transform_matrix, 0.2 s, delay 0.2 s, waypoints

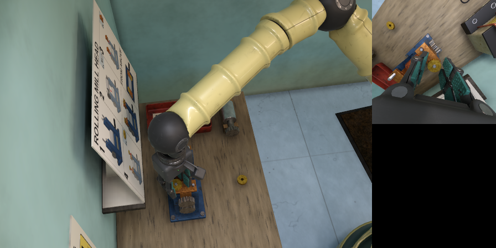R 755 -470 205, 0 1 -100, 97 22 0, 37. Camera 898 -49 1143, -22 -51 -84, -89 45 -4
matrix: -0.224 0.975 0.001 0.755 0.975 0.224 0.013 -0.470 0.012 0.004 -1.000 0.205; gripper: 0.037

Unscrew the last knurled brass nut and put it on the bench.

matrix: 0.588 0.809 0.003 0.755 0.809 -0.588 0.010 -0.471 0.010 -0.003 -1.000 0.205; gripper: 0.036
